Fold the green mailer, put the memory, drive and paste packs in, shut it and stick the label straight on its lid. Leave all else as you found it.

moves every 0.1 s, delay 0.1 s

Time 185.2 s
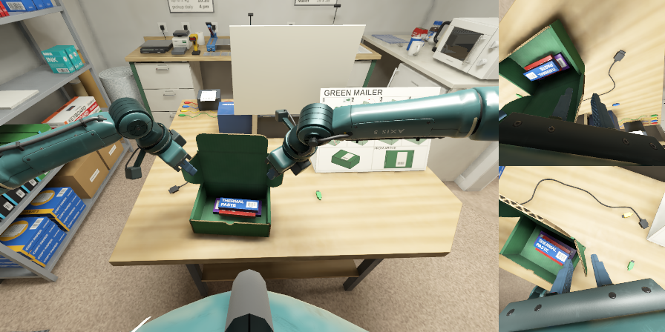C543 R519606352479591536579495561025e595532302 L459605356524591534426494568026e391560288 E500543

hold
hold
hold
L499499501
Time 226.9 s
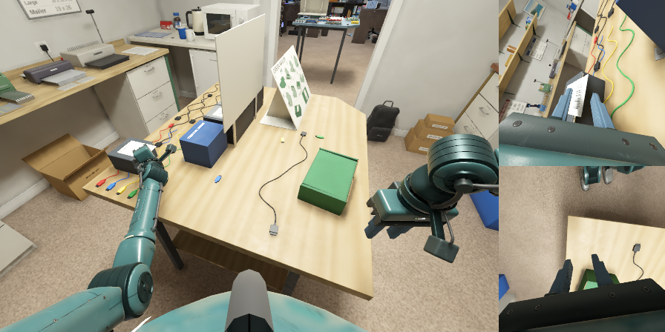C543 R568603306500599511400500500036e631534261 L406624399452526584533594489033e446605279 E500543

hold
hold
hold
hold
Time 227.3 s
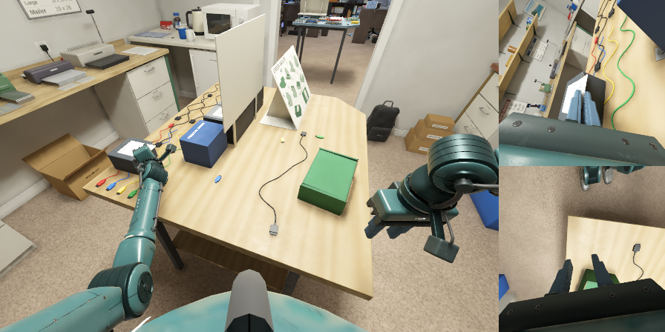C543 R568603306500599511400500500036e631534261 L406621400452525584532594491001e445605280 E500543

hold
hold
hold
hold
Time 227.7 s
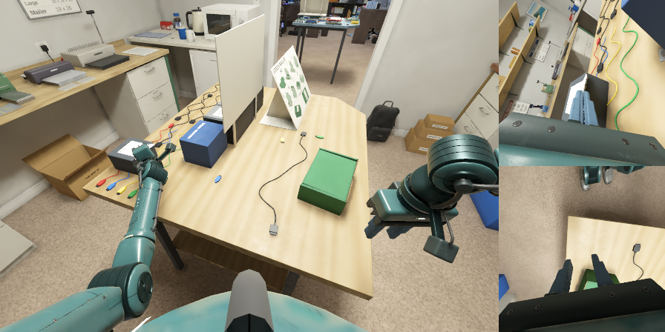C543 R568603306500599511400500500036e631534261 L406621400451524584531595490000e445605280 E500543

Le506499501
Le511498502
L501508500499500498500e511498502
L502503499499500499500e507500500
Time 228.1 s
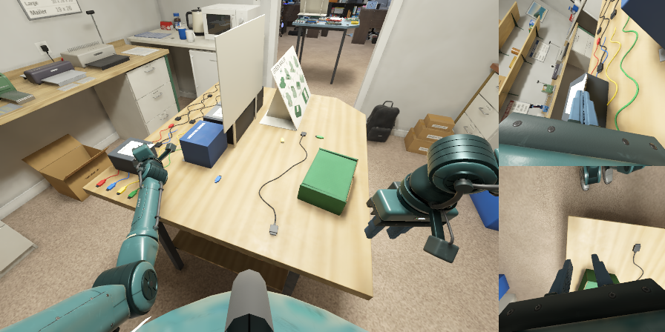C543 R568603306500599511400500500036e631534261 L406621400451524584531595490000e448605280 E500543

L502496498499500499500e504502497
L504487496500500500500
L506479492501500502500
L508475486501500503500
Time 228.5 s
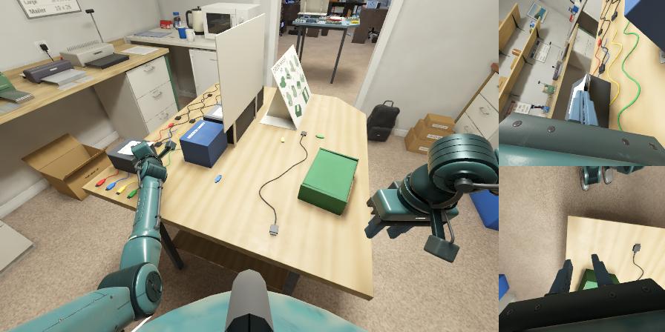C543 R568603306500599511400500500036e631534261 L407617398452523584529595490000e450605279 E500543

L512475480501500504500e506511480
L520477471e508514473
L528482465500501501500e510515468
L537487467501507500500e493517464
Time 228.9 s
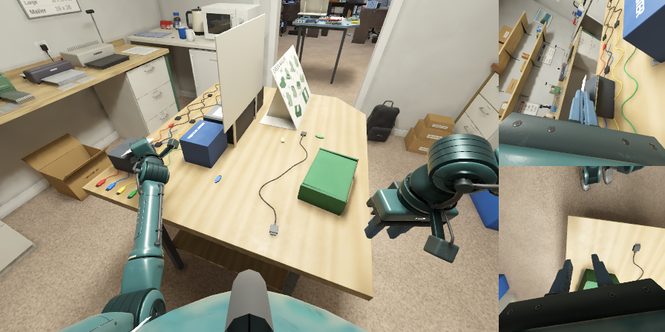C543 R568603306500599511400500500036e631534261 L416606386451521585525596491000e454612266 E500543

L543492472501515500500e477517462
L547497475501522501500e467514463
L551497475502527501500e458509466
L553497475502529501500e450503471
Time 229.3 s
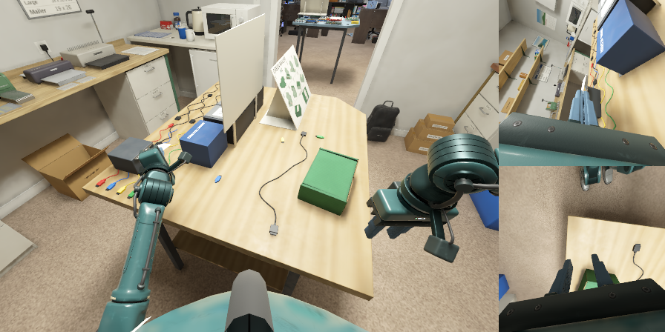C543 R568603306500599511400500500036e631534261 L437603374479519596521597486000e441618250 E500543

L553497474501530501500
L552498474501530501500
L552498473502530501500
L553498472502530501500e445479504
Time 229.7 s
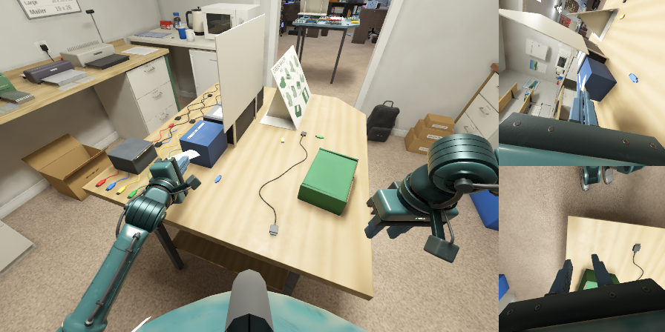C543 R568603306500599511400500500036e631534261 L460602362522517596511597480000e419615244 E500543

L553497471501530501500
L551497470501530501500
L545498472501527501500
L525500484501516500500
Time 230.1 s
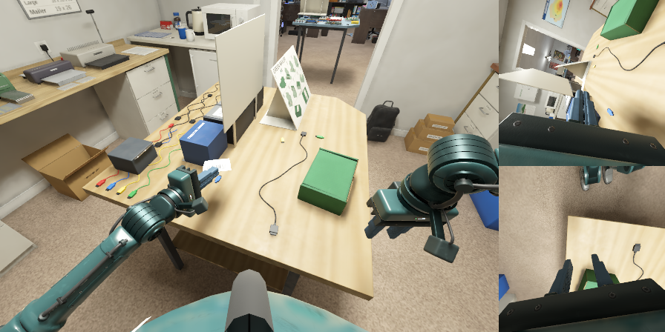C543 R568603306500599511400500500036e631534261 L483601349560516579501598479000e401604251 E500543

L507500495500506500500
L500500500
hold
hold
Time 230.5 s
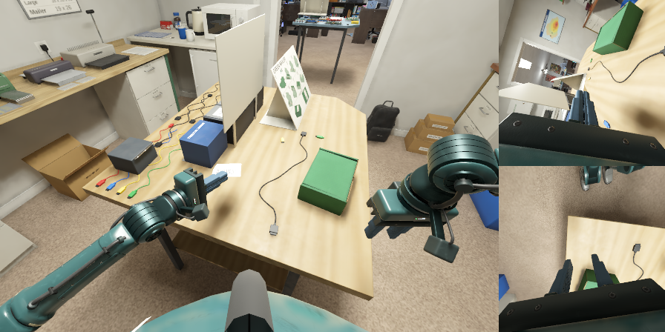C543 R568603306500599511400500500036e631534261 L485601348564516575500598479000e398602253 E500543

hold
L499500501
hold
hold
hold
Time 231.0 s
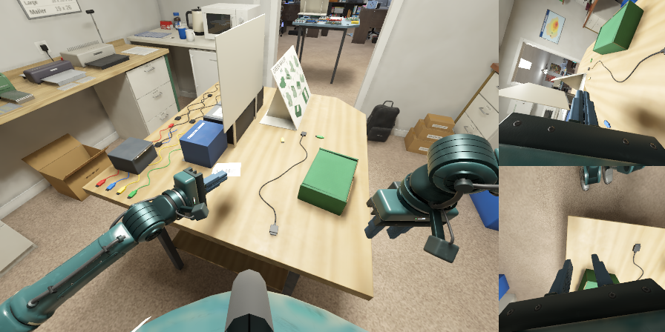C543 R568603306500599511400500500036e631534261 L485601348564516575500598479000e398601253 E500543

B500499500
B499497500
B498493500
L500500500 B498490500
B498487500
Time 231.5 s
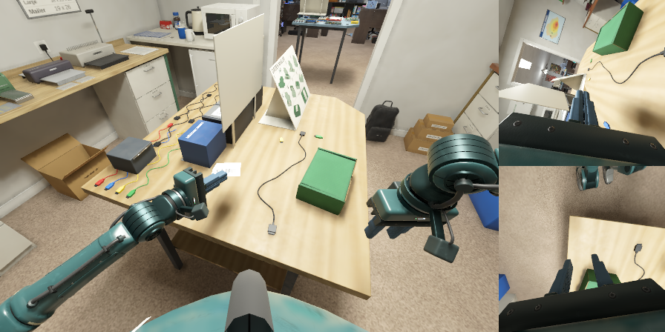C543 R569603306500599511400500500036e631534261 L485601348564516575500598479000e398601253 E500543

B497484500
B496481499
B495478499
B495476500
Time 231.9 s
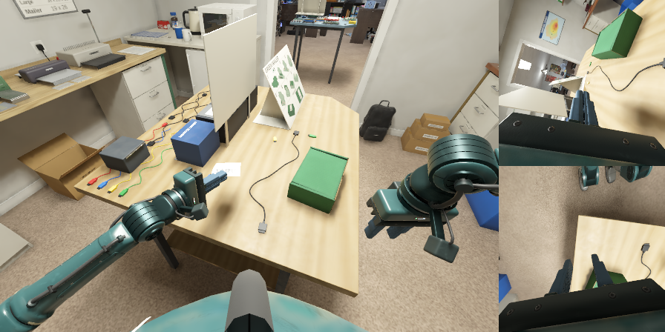C543 R568603306500599511400500500036e630534261 L484601348564516575500598479000e397601253 E500543

B494473500
B494471500
B493469500
B493468499
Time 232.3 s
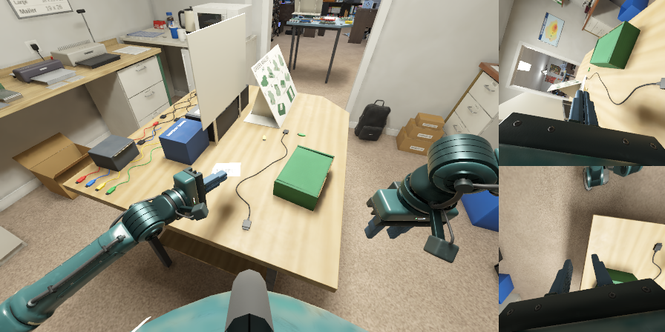C543 R568603306500599511400500500036e631534261 L484601348564516575500598479000e398601253 E500543

B493466499
B493464500
B492463500
B492462499
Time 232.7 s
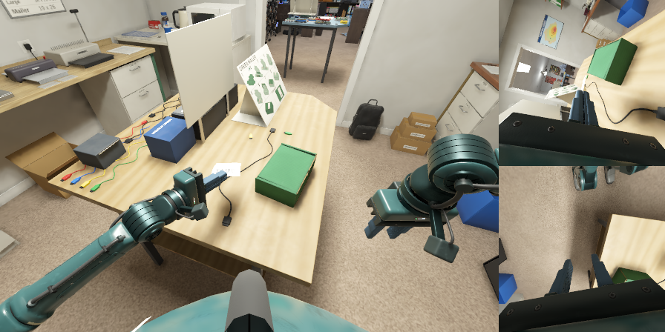C543 R568603306500599511400500500036e631534260 L484601348564516575500598479000e398601253 E500543

B492461499
B492461500
B492461500
B492462499
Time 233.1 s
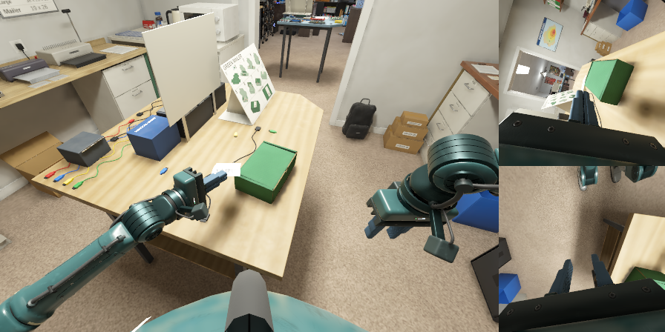C543 R568603306500599511400500500036e631534261 L484601348564516575500598479000e398601253 E500543

B492462499
B492463500
B492464500
B492465499
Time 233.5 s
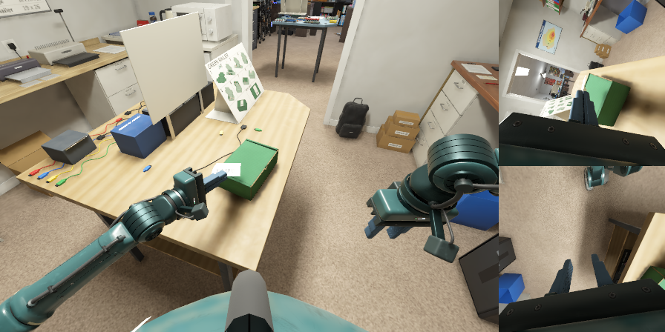C543 R568603306500599511400500500036e629534261 L484601348564516575500598479000e396601254 E500543

B493466499
B494468500
B494471500
B494473499
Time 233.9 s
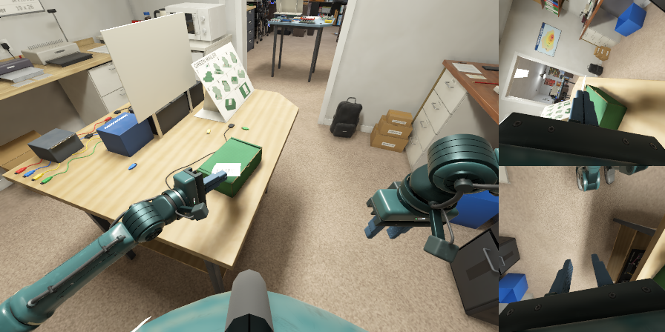C543 R568603306500599511400500500036e631534260 L484601348564516575500598479000e398601253 E500543

B494475499
B495477500
B496480500
B497483500
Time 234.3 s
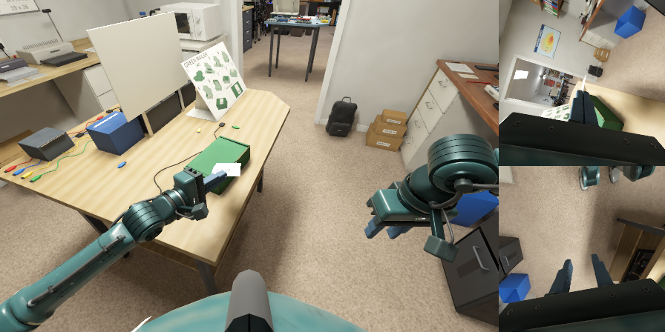C543 R568603306500599511400500500036e631534261 L484601348564516575500598479000e398601253 E500543

B497486500
B498489500
B498493500
B499496500
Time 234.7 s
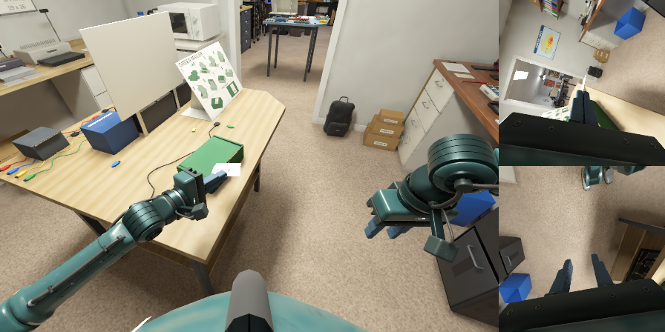C543 R568603306500599511400500500036e631534261 L484601348564516575500598479000e397601253 E500543

hold
hold
hold
B501498502
B502495508
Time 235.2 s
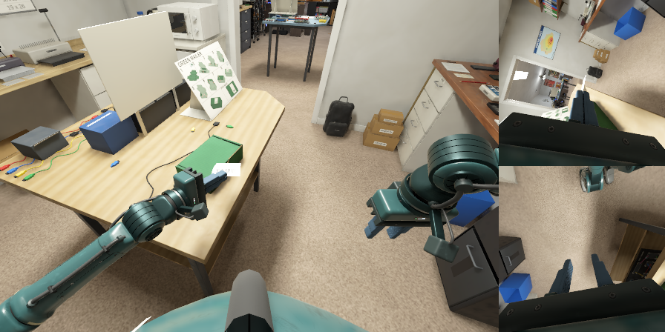C543 R568603306500599511400500500036e631534260 L484601348564516575500598479000e398601253 E500543

B504491515
B506488522
B508484528
B510480535
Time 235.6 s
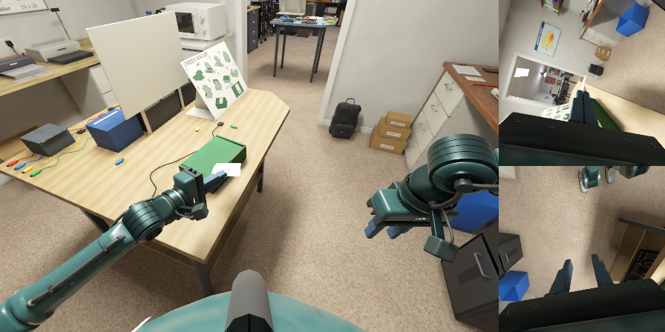C543 R568603306500599511400500500036e631534261 L484601348564516575500598479000e398601253 E500543

B512477541
B514474546
B516472551
B517469555
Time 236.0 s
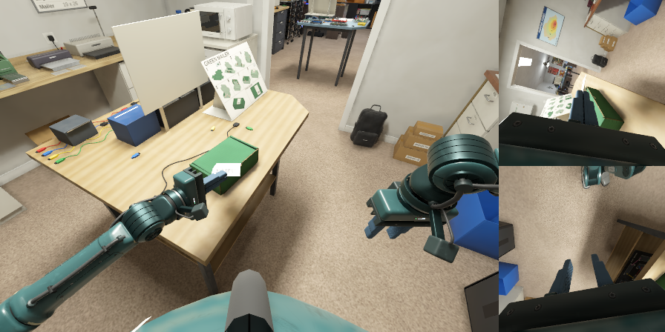C543 R568603306500599511400500500036e632534264 L484601348564516575500598479000e399601252 E500543

B518467559
B519466562
B519465564
B520464565
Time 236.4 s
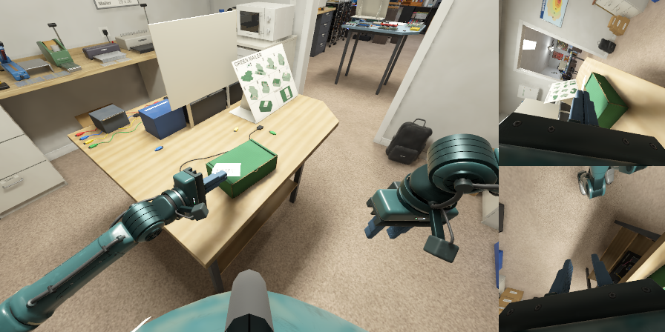C543 R568603306500599511400500500036e632534265 L484601348564516575500598479000e399601252 E500543

B520463566
B521463566
B520464565
B520465563
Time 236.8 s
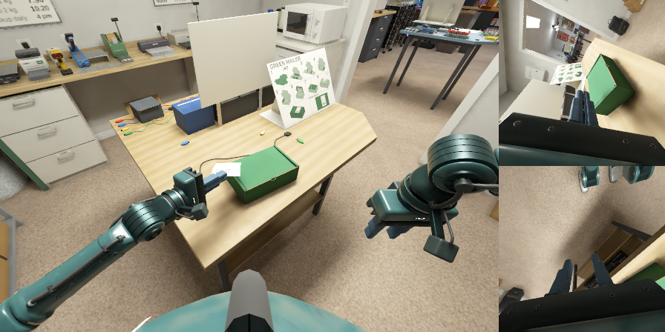C543 R568603306500599511400500500036e632534265 L484601348564516575500598479000e399601252 E500543

B519467561
B518468558
B516470554
B514472549
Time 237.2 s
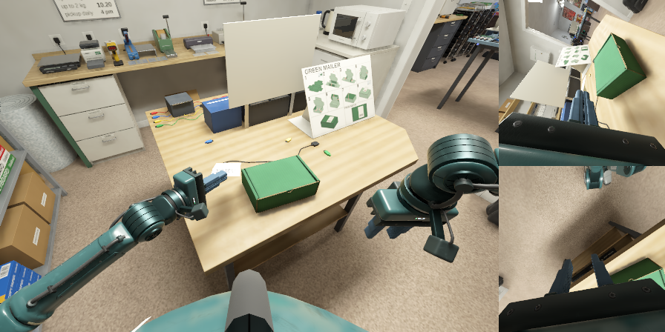C543 R568603306500599510400500500036e632534264 L484601348564516575500598479000e399601252 E500543

B513475545
B512478539
B510481533
B508485527
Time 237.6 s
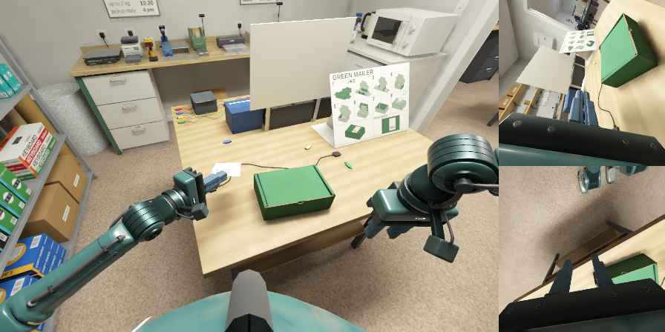C543 R568603306500599510400500500036e632534262 L484601348564516575500598479000e398601252 E500543

B506489521
B503493514
B501496506
hold
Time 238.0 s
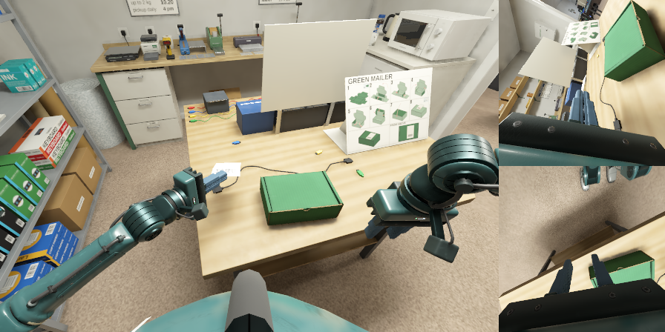C543 R568603306500599510400500500036e631534260 L484601348564516575500598479000e398601253 E500543

hold
hold
hold
Le497497503
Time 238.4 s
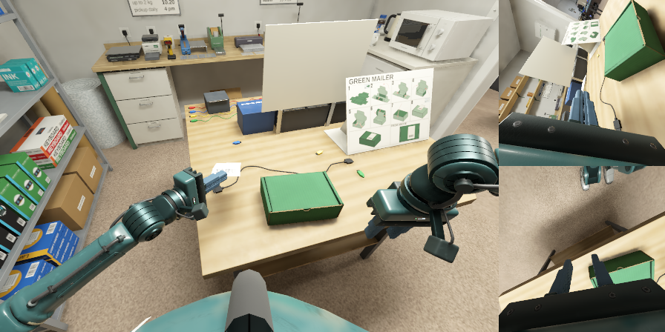C543 R568603306500599511400500500036e631534261 L484601348564516575500598479000e398601253 E500543

Le493492506
Le491489508
Le491488509
Le491489509
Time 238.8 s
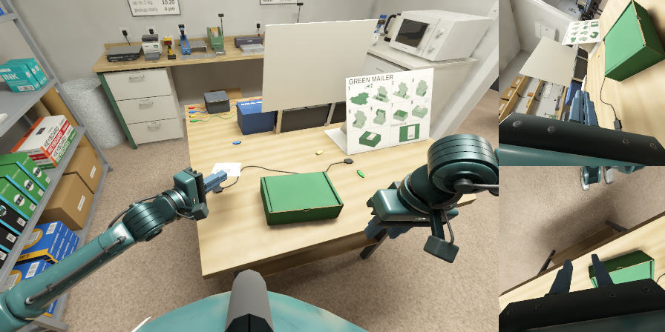C543 R568603306500599511400500500036e631534261 L484601348564516575500598479000e395599255 E500543

L513500500500499500500
L533500499500498500500e527518510
L546500499500497500500e541525511
L549499499500497500500
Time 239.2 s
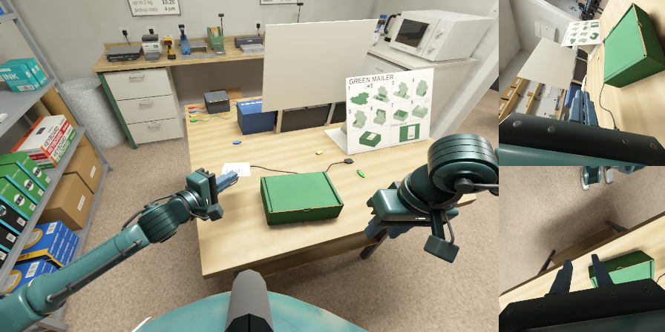C543 R568603306500599511400500500036e631534261 L494601348562516577501598479000e399600259 E500543

L548500499500497500500
L547500499500496500500
R500501514500499500500 L548500499500496500500e552516504
R500502536500498500500 L548499499500497500500
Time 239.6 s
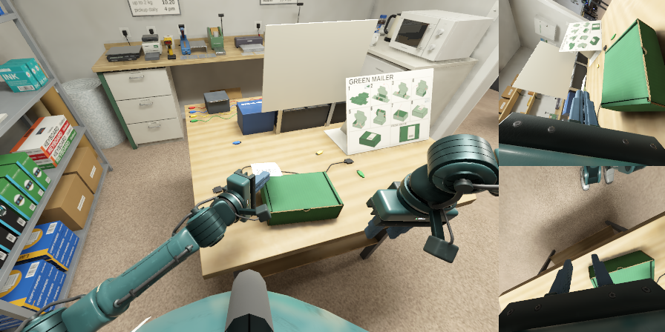C543 R568603306500599511400500500036e631534261 L515602348558516580502598479000e421611262 E500543

R499503550500497500500 L548500499500497500500
R498503552500497500500 L548502499
R499502551500497500500 L543508498500498500500e544501496
R499502553501497500500 L535518498e532500495
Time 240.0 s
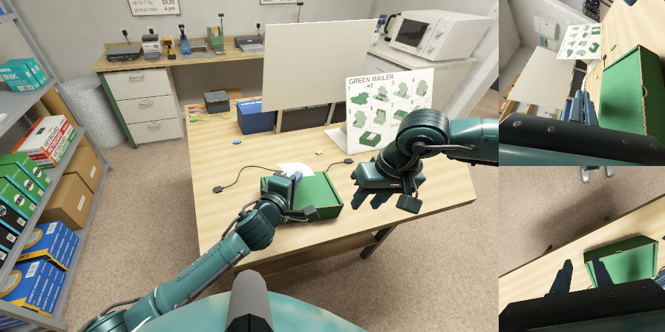C543 R568604327499599510400500496036e625531273 L536602348555516582503598480000e445614262 E500543

R499503553501497500500 L522524498e518501494
R498503552500497500500 L509524498e505501495
R495503552500497500500 L501521498e499501495
R492504551501497500500 L499519497e497502496
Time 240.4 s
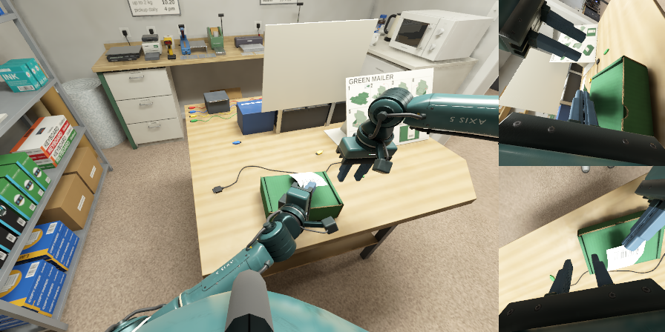C543 R567605350499600510400500491036e615531287 L544612347554516583503598480000e454615260 E500543

R484506545501497500500 L500518496e496502498
R472509535 L501516495e495500501
R461512520501499499500 L500513496e496500500
R454514505 L500510497e499501497
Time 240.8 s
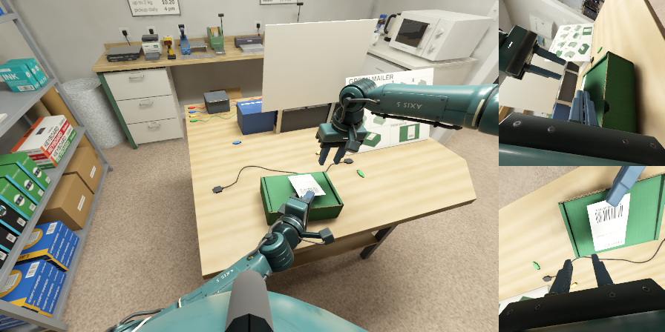C543 R557609368499600510401500488036e600534300 L544619345554516583503598480000e452615259 E500543

R460523497 L500507498e501501497
R473535496 Le500500499
R486536498
R495528499 L500500500500500501512
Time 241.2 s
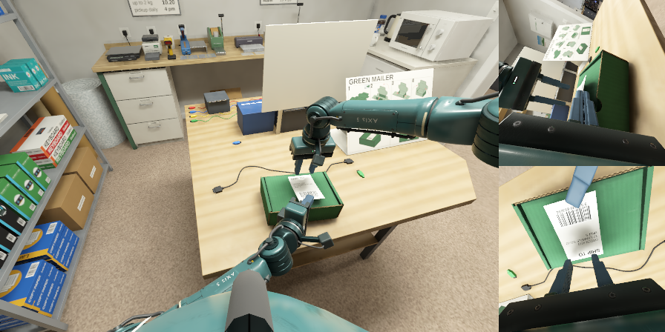C543 R543621367499599510401501487036e589539306 L544622345554516583503598479000e452615258 E500543

R500516499 L500500500
hold
hold
hold
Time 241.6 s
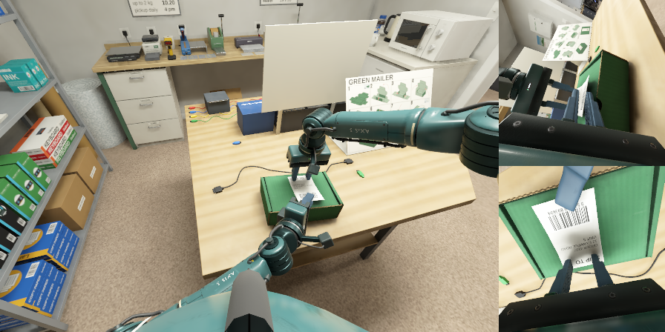C543 R542625368499599511401500487036e587543307 L544622345554516583502598480012e452615258 E500543

hold
hold
L499499499
L498498497
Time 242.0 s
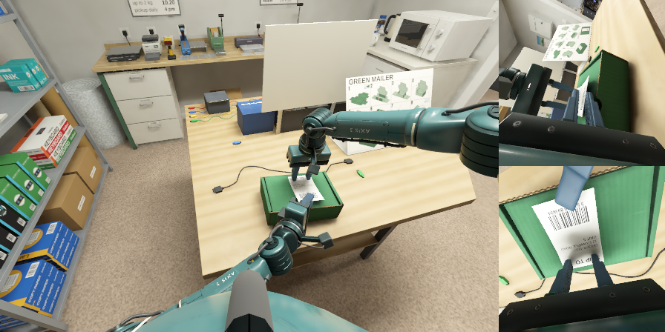C543 R542625367499599511401500487036e587543307 L544621345554516583502598480012e452615258 E500543

L495497491
L489497483
R501499497 L485492477
R501491493 L484484476500500499540
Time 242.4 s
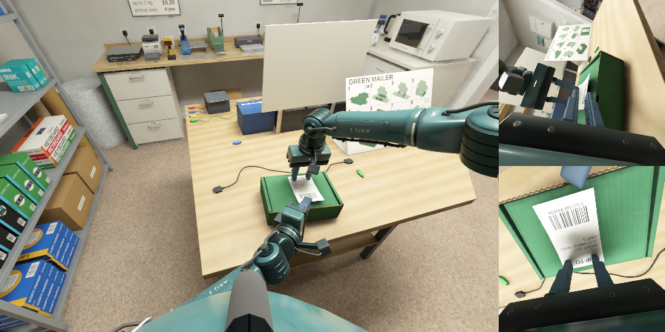C543 R542625367499599511401500487036e587543307 L540619337554516583502598479012e447617253 E500543

R502489485 L478479479496500499540
R503495475 L468477482491500499540
R503506478e513495494 L461479486488500498540e480497502
R501512490e503501498 L457483488486500498540e460493505
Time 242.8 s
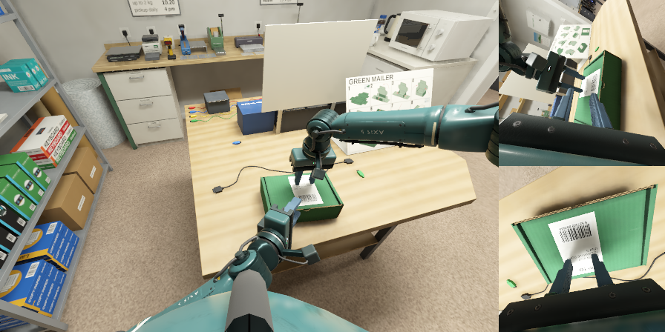C543 R543623359499599511401500487036e592540305 L529610330554523581504596471035e437617251 E500543

R501511498e499504501 L454487489486500498540e453486510
R500506501 L452489492487500498532e453483507
R501499497 L452492494487500498500e454482503
R501491492 L452493495486500499500e453478502
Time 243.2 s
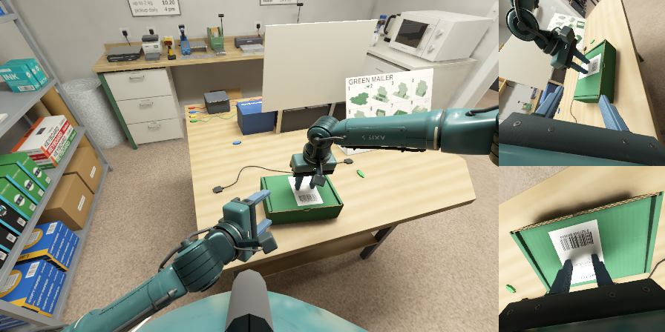C543 R543626358499599511401500487036e593540304 L509605325555537575506587452071e419613253 E500543

R502489484 L452493494486500499500e452473500
R503496474 L451493493486500498500e450467497
R503506477 L464494495490499498500e463473497
R502512490 L484497499e484487499
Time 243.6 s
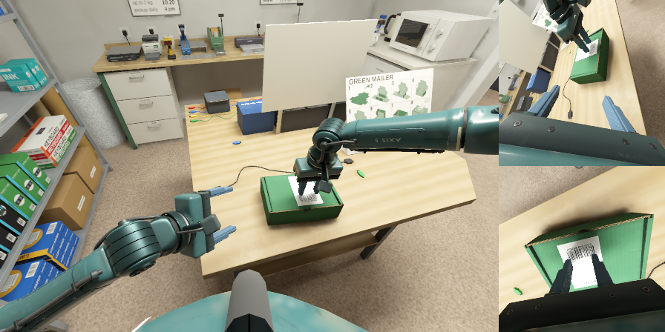C543 R545623349499599511401500487036e598537302 L488602321556550566508576435080e397601253 E500543

R501512498 L496500502499500500500e497497500
Le501499501
R500496500 L500500501
R500484500499500500540
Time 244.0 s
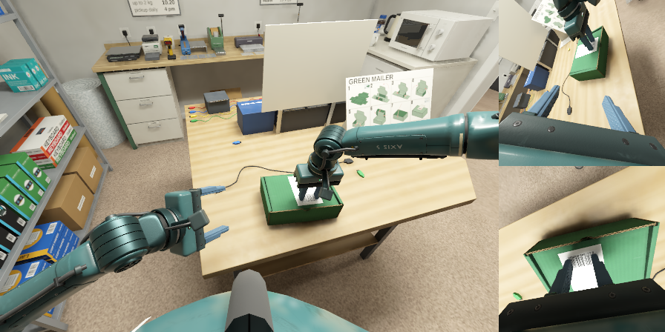C543 R545626348499599511401500487036e599538301 L486601321557551565508574434080e393598252 E500543

R503468498500500500540
R509456495500500500538
R524460492
R542473491
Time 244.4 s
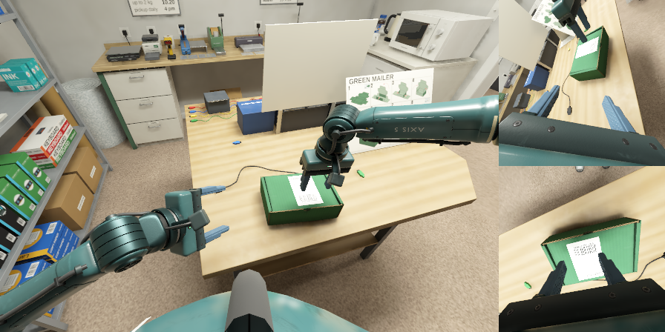C543 R550609346499599511401500487069e606530295 L487601321557551565509574434080e393598252 E500543

R552484490e535495467
R555489490e532498466
R555491490e530501464
R555492491e526504465
